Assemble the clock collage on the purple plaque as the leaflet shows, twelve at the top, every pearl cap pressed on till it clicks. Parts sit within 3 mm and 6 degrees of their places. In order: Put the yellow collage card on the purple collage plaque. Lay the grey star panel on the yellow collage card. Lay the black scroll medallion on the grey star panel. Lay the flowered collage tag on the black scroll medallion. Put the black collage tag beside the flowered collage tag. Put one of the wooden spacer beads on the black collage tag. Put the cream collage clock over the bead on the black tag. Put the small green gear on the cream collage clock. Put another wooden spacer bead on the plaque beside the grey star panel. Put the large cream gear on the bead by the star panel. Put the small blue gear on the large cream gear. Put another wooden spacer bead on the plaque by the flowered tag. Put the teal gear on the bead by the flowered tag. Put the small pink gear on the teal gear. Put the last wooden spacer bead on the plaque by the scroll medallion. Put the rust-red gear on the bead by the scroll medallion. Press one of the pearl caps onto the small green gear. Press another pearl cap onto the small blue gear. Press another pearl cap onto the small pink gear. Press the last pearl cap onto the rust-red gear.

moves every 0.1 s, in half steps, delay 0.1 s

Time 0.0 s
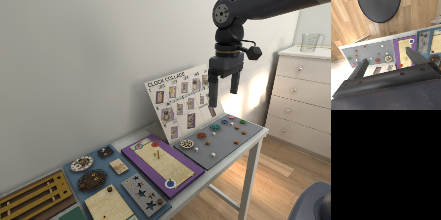C528 R536567379500600500429500429110e586482318

hold
B503503499
B510510496
B520520492
B530530489
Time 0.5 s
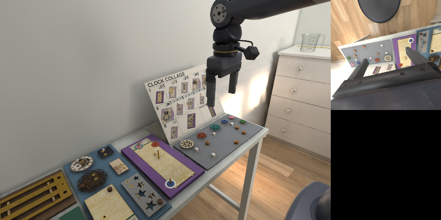C528 R529566380500600500428500431110e581482318

B537537486
B541540484
B541541484
B541541484
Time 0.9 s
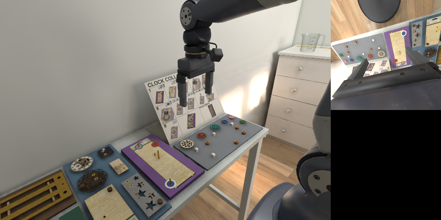C528 R510567383500600500425500434110e557482319

B537537485
B530530488
R504498500 B521521492
R507498500 B511511495
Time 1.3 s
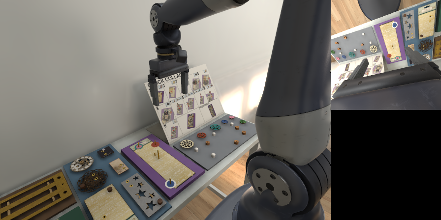C528 R493567387501600500423500437110e539482321

hold
hold
hold
hold
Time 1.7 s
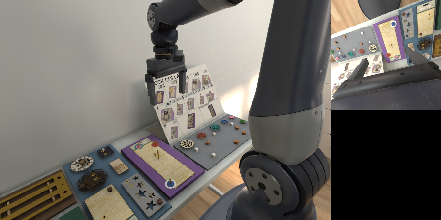C528 R494567387500600500423500437110e538482321

hold
hold
R491510495500498500460
R481522489500494500460
R465542480500486500460
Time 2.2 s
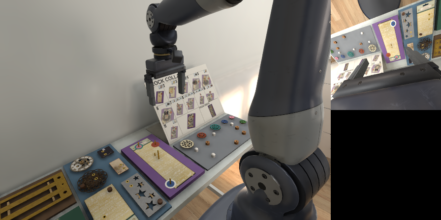C528 R491569386500600500424500435100e537482322

R450558471500476500460
R438570467500468500460
R435574465499464502460
R433574464499460502460
